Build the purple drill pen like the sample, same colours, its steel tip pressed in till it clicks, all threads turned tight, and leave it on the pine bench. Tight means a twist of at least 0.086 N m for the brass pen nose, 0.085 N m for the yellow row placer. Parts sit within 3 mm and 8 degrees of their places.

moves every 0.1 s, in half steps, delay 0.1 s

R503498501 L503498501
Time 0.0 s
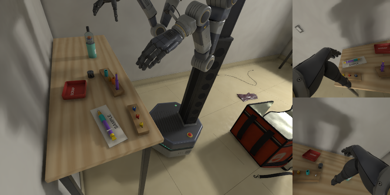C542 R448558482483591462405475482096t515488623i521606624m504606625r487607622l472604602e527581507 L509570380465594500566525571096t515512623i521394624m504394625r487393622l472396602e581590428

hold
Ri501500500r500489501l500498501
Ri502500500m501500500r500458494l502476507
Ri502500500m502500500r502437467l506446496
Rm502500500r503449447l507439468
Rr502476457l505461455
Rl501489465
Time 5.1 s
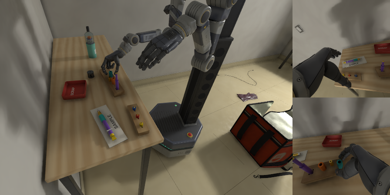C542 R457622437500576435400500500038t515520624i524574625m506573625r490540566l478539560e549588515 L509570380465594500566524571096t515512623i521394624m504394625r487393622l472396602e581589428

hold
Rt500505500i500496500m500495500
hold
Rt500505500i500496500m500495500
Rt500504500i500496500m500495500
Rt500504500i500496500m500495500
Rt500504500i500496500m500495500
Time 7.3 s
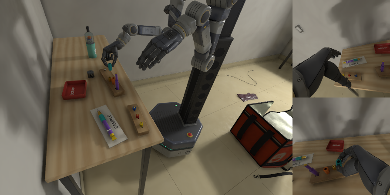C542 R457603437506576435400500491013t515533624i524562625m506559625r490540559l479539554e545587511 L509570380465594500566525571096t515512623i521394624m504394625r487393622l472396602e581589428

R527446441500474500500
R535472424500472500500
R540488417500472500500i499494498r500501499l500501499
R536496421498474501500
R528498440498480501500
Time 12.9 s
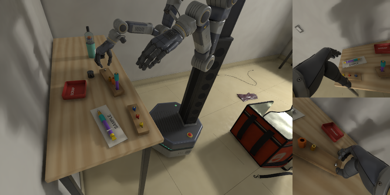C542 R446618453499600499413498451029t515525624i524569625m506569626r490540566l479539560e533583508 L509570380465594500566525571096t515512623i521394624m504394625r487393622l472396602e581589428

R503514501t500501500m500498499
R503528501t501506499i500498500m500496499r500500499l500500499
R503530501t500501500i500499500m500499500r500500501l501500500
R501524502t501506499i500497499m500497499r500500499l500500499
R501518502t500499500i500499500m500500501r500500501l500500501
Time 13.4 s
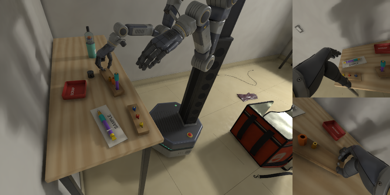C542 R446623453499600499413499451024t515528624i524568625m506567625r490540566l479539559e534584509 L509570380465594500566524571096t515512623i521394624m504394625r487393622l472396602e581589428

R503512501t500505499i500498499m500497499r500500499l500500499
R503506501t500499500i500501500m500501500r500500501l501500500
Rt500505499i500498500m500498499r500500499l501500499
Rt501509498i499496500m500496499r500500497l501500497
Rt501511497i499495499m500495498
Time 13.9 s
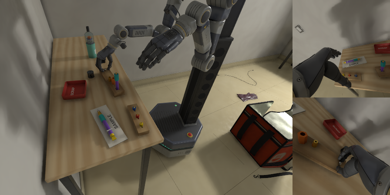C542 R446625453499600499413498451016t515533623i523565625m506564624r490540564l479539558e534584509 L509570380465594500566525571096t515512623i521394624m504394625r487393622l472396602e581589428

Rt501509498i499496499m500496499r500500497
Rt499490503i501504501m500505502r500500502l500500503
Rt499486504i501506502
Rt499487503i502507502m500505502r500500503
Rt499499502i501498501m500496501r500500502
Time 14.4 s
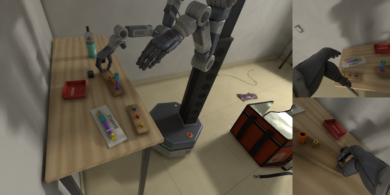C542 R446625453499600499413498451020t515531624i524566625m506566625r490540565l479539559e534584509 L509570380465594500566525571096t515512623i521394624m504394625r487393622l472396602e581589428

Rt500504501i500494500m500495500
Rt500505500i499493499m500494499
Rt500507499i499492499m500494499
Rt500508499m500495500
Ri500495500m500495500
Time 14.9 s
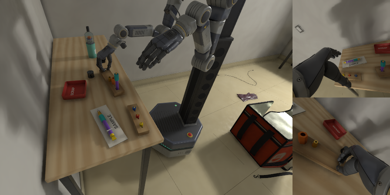C542 R446625453499600499413498451010t515533625i524559625m506559625r490540566l479539560e534584509 L509570380465594500566525571096t515512623i521394624m504394625r487393622l472396602e581589428

R501504502t500505500i500496500m500501500
Rt500500499i500495500
Rt500502499i500498500m500499499
Rt500507498i499498499m500496499r500500499l500500499
Rt501512497i499497498m499494498r500500497l500500498
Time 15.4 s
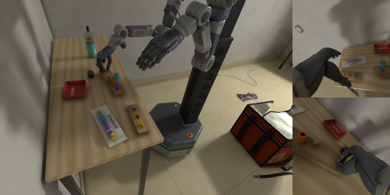C542 R446625453499600499413498451005t515536625i524554626m507558625r490540566l479539560e534584509 L509570380465594500566524571096t515512623i521394624m504394625r487393622l472396602e581589428

Rt501513496m499494498l501500497
Ri499496498r500500497
Rt501510497r500500497l501501497
hold
Rt500509497m500494497r500500497l500500498
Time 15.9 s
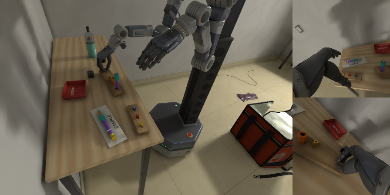C542 R446625453499600499413498451002t516538624i523554625m506558625r491540561l479540555e534584509 L509570380465594500566525571096t515512623i521394624m504394625r487393622l472396602e581589428

Rr500500497l500500498
R501498502
R501480502500496500500r499501498l500501498
R502456499501492502500
R508436488499484503500
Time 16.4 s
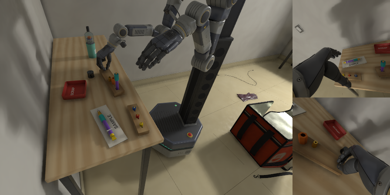C542 R446621453498600499414498449002t515538624i523554625m506557625r490541558l479540552e533584509 L508570380465594500566524571096t515512623i521394624m504394625r487393622l472396602e581589428

R517432473498476501500m500493497r500501499l500501499e486490482
R526456449500474500500
R535482426500476500500
R537498421500478500500r500501499l500501499
R536500423498480501500
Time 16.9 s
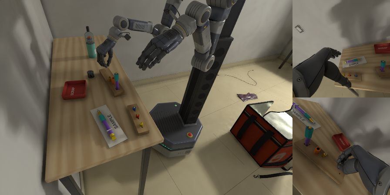C542 R452611440498600499426498432002t515538624i523554625m506557625r490541557l478541552e531582505 L509570380465594500566525571096t515512623i521394624m504394625r487393622l472396602e581589428

R529500442498484501500
R520498461498488501500
R513498479
R506498493
R502498499
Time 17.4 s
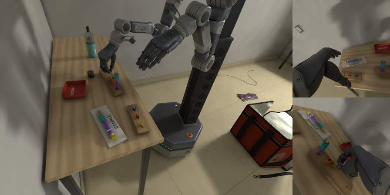C542 R458612427498600498434497425002t515538624i523554625m506557625r490542556l478542551e530580500 L509570380465594500566524571096t515512623i521394624m504394625r487393622l472396602e581589428

R503498501500498500500
hold
hold
R503514501502500504500t499510497m500492497r500501500
R504526500505500507500t500512496i499495499m500491496
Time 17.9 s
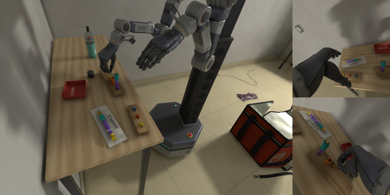C542 R458613427497600498435497424002t515538624i523554625m506557625r490542556l478542551e530580500 L509570380465594500566524571096t515512623i521394624m504394625r487393622l472396602e581589428

R504524500504500505500
R500516500i499495498
R500510500t500513495
R501506502500502500500
R503506503500506500500
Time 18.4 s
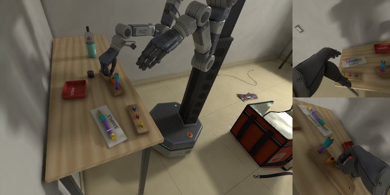C542 R458617427495600500435497424001t515539624i524553625m506557626r490543556l478542551e531580501 L509570380465594500566525571096t515512623i521394624m504394625r487393622l472396602e581589428

R503508503500512500500
R501508502500520500500
R501510502500528500500
R503510503502530499500
R503510503502530499500
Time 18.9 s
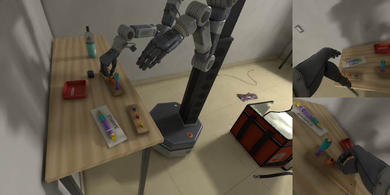C542 R458617426495600501421496439001t514538624i523553624m506557625r490543556l478542551e532580499 L509570380465594500566525571096t515512623i521394624m504394625r487393622l472396602e581589428

R502512504502534499500t501513496i499497499m499490495
R502512504502534499500
R503510503502522499500
hold
R502510506
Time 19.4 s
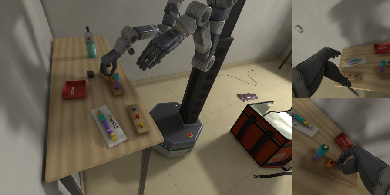C542 R458618426495600502410496457001t514538624i523552624m506557625r490543556l478542551e533579497 L509570380465594500566525571096t515512623i521394624m504394625r487393622l472396602e581589428

hold
hold
R502508506501492497500
R502504506501482497500
R502502506500478500500
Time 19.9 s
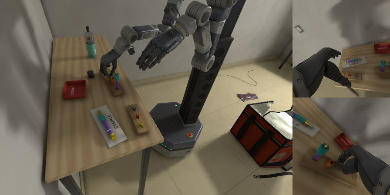C542 R458617426495600502413497451001t514538624i523552624m506557625r490543556l478542551e533580497 L509570380465594500566525571096t515512623i521394624m504394625r487393622l472396602e581589428

R502500506500476500500
R502498504500474500500
R503496503500474500500
R503494503500476500500
R503494501500476500500
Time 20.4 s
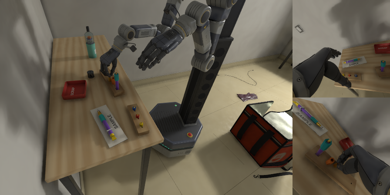C542 R458617427495600501425497434001t515538624i523553624m506557625r490543556l478542551e532580500 L509570380465594500566524571096t515512623i521394624m504394625r487393622l472396602e581589428

R501496502500480500500
R501498502500486500500
R501502502500492500500
R503506501
R503506501498506501500
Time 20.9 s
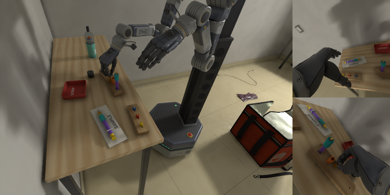C542 R458617426495600501435497424001t515538624i523553624m506557625r490543556l478542551e531580501 L509570380465594500566525571096t515512623i521394624m504394625r487393622l472396602e581589428

R503506503500512500500
R503508501499520498500
R501508502499528498500
R501508502500530500500
R503510501502532499500
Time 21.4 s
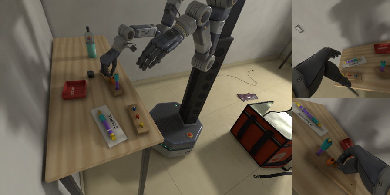C542 R458617426494600501421496439001t515538624i523553624m506557625r490543556l478542551e532580499 L509570380465594500566525571096t515512623i521394624m504394625r487393622l472396602e581589428

R503510501502534499500
R502510504500534500500
R502510504500522500500
hold
hold
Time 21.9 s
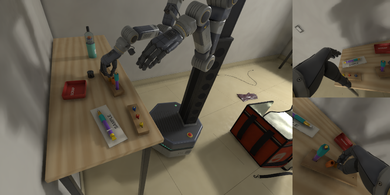C542 R458618426495600502410496457001t514538624i523552624m506557625r490543556l478542551e533579497 L509570380465594500566525571096t515512623i521394624m504394625r487393622l472396602e581589428

R502508504501492497500
R502504506501482497500
R502502506502478499500
R502500504500476500500
R502498504500476500500
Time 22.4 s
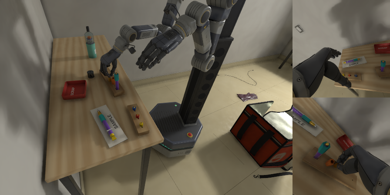C542 R458617426495600502416497445001t515538624i523553624m506557625r490543556l478542551e533580498 L509570380465594500566524571096t515512623i521394624m504394625r487393622l472396602e581589428

R501496506500476500500
R499494507500476500500
R499494507500476500500
R500496504498480501500
R501498502498484501500
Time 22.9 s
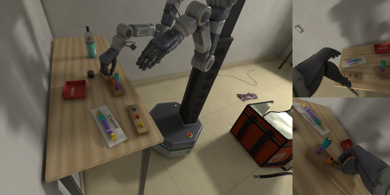C542 R457617427495600501432497427001t515538624i523553624m506557625r490543556l478542551e531580501 L509570380465594500566524571096t515512623i521394624m504394625r487393622l472396602e581589428

R503502501
R503506501
R503508501500506500500
R501506502500512500500
R503508503500520500500
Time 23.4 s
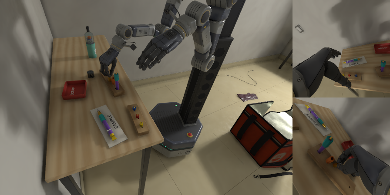C542 R457617427494600500431496427001t515538624i523553624m506557625r490543556l478542551e531580501 L509570380465594500566525571096t515512623i521394624m504394625r487393622l472396602e581589428

R503508503500528500500
R502508504501530497500
R502510504501530497500
R503510503502534499500i499498499m500490495
R503510503502534499500
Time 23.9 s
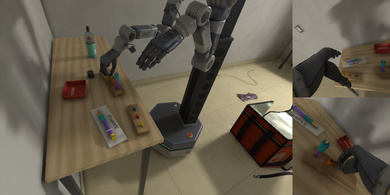C542 R457618427495600501416496446001t515538624i523553624m506557624r490543556l478542551e532580499 L509570380465594500566524571096t515512623i521394624m504394625r487393622l472396602e581589428

R502510504500522500500
hold
hold
R502506506501492497500
R502504506501482497500
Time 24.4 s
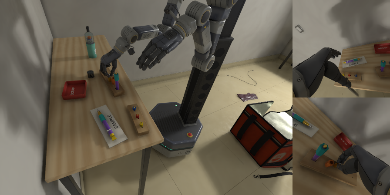C542 R458618427495600502411496454002t515538624i523553624m507557624r490543556l478542551e533580497 L509570380465594500566525571096t515512623i521394624m504394625r487393622l472396602e581589428

R502502504502478499500
R502498504502478499500e502502504
R502496506500476500500
R503496503500474500500
R503494503500476500500
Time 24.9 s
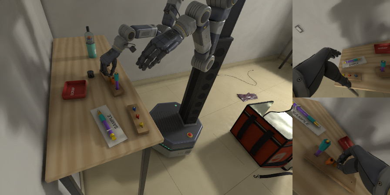C542 R458617427495600502422497438002t515538624i523553624m507557624r490543556l478542551e533580499 L509570380465594500566524571096t515512623i521394624m504394625r487393622l472396602e581590428

R503492503500476500500
R503496503500480500500
R501500502498486501500
R503504501498492501500
R503506503
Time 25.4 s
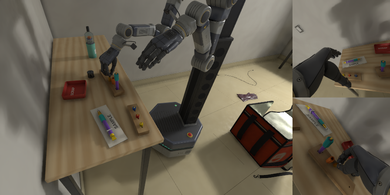C542 R458617427494600501435497424002t515538624i523553624m507557624r490543556l478542551e531581501 L509570380465594500566525571096t515512623i521394624m504394625r487393622l472396602e581589428

R501506502499506498500
R501506502500512500500
R503506501500520500500
R503506501500528500500
R503508501500530500500
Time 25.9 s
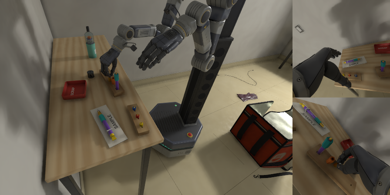C542 R458618427494600501425496435002t515538624i523553624m507556624r490543556l478542551e533581500 L509570380465594500566525571096t515512623i521394624m504394625r487393622l472396602e581589428

R503508501502530499500
R503508503502534499500
R503508503500534500500i500498500
R503508501499522498500
hold
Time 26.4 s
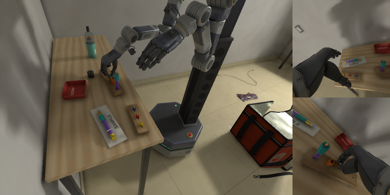C542 R458618426495600502410496457001t515538624i523553625m507556624r490543556l478542551e534580497 L509570380465594500566525571096t515512623i521394624m504394625r487393622l472396602e581589428

R502506504502502499500
hold
hold
R504508505500486500500t499516494i499498499
R505510507500470500500t500517493i499497498m499489495
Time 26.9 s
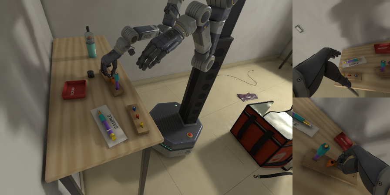C542 R458618426495600502410496456001t516538624i524553625m507556624r490543556l478542551e534580497 L509570380465594500566524571096t515512623i521394624m504394625r487393622l472396602e581589428

R503510507501456497500
R501512508501450497500
R503512507502456499500t499516494i499496499
R502510506502468499500
R502510504499482498500
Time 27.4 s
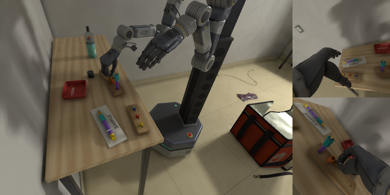C542 R458618427494600500435496424001t516539624i524553625m506556624r490543556l478542551e531581501 L509570380465594500566525571096t515512623i521394624m504394625r487393622l472396602e581589428

hold
R504510505502498499500
hold
hold
R503512503501520497500
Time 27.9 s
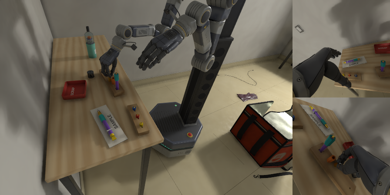C542 R458618427494600500437496422001t516538624i524553625m506556624r490543556l478542551e531581501 L509570380465594500566525571096t515512623i521394624m504394625r487393622l472396602e581589428

R505512502501542497500
R505514502502546499500
R505514502502540499500
R505514502501538497500
R504514500501538497500
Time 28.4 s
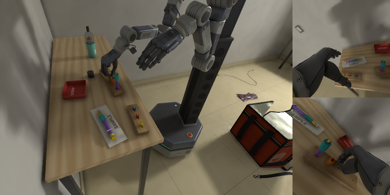C542 R458618427495600502413496450001t516538624i523553625m506556624r490543556l478542551e534580498 L509570380465594500566525571096t515512623i521394624m504394625r487393622l472396602e581589428

R504514500502540499500t498517494i499497499m499490496
R505512502502538499500
R505512502501526497500
R503512503
hold
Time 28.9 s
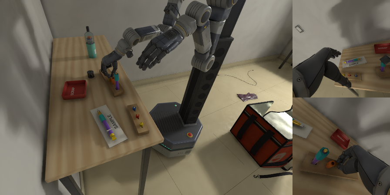C542 R458619426495600503404496474001t515539624i523553625m505556624r490543556l478542551e534578494 L509570380465594500566525571096t515512623i521394624m504394625r487393622l472396602e581589428

hold
R504514505502490499500
R505514507502480499500
R505514507499476498500
R503514507499474498500
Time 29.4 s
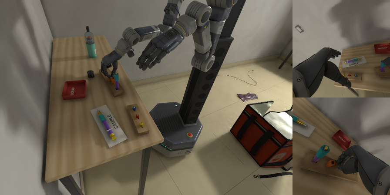C542 R458619427495600503407496465001t516539624i523553625m505556624r490543556l478542551e534579495 L509570380465594500566525571096t515512623i521394624m504394625r487393622l472396602e581589428

R503514507501468497500t497516494
R503516507501464497500
R503516507502464499500
R503516507502462499500
R503516507501460497500
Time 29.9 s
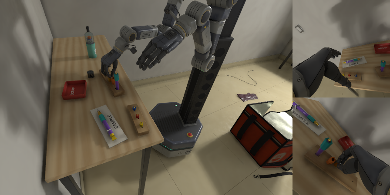C542 R458619427494600501424496435001t516539624i523553625m505556624r490543556l478542551e533581500 L509570380465594500566525571096t515512623i521394624m504394625r487393622l472396602e581589428

R501516508501462497500
R502514506501476497500
R502514506
R502514506502498499500
hold
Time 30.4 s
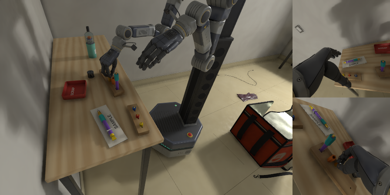C542 R458619427494600499437496422001t516539624i523553625m505556624r490543556l478542551e531581502 L509570380465594500566525571096t515512623i521394624m504394625r487393622l472396602e581589428

R504514505502502499500
R503516503501510497500
R503516503501520497500
R503516503501524497500
R505516502503526497500
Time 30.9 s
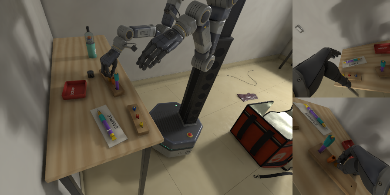C542 R458619427494600500428495430001t515539624i523552624m505556624r490543556l478542551e532581501 L509570380465594500566525571096t515512623i521394624m504394625r487393622l472396602e581589428

R504518500504530498500
R504518500502536499500
R505518502501538497500
R505518502501538497500
R505518502501540497500
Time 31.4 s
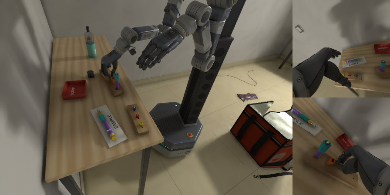C542 R458619427494600502410496456001t514539624i523552624m505556624r490543556l478542551e534580497 L509570380465594500566525571096t515512623i521394624m504394625r487393622l472396602e581589428

R504518500501538497500
R505518502501526497500
hold
hold
hold
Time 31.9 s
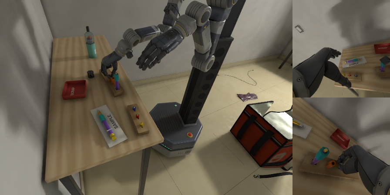C542 R458619426495600502404496474001t514539624i523552624m505557624r490543556l478542551e534579494 L509570380465594500566525571096t515512623i521394624m504394625r487393622l472396602e581589428

R504516505503490497500
R505516507503480497500
R505518507501476497500
R505518507501474497500
R505518507502468499500
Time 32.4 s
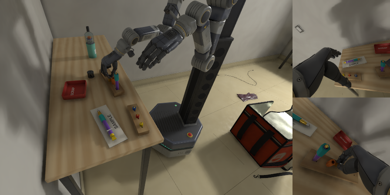C542 R458619427495600502409496458001t514539624i523552624m505556624r490543556l478542551e534580497 L509570380465594500566525571096t515512623i521394624m504394625r487393622l472396602e581589428

R506518508502464499500e505510515
R506520508501464497500
R503520507501462497500
R504520509501460497500
R504518509501462497500t498517493i499497499m500491497
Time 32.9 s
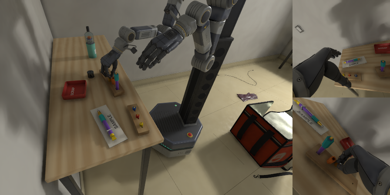C542 R458620427494600500427496432001t515539624i523552624m505556623r490543556l478542551e534581500 L509570380465594500566525571096t515512623i521394624m504394625r487393622l472396602e581590428

R503518507501476497500
hold
hold
R504520505503520497500
R505520502503540497500
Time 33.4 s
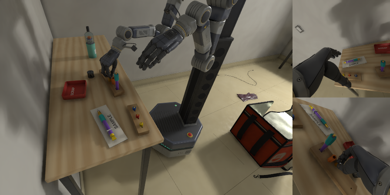C542 R458620427494600500433495426000t515539624i523553625m505556623r490543556l478542551e532581501 L509570380465594500566525571096t515512623i521394624m504394625r487393622l472396602e581590428

R505520502503544497500t497517493i499496498m501492498
R506522504501540497500
R506522504501538497500
R508522503503538497500
R507522501503540497500t503518493i499496498m499492498
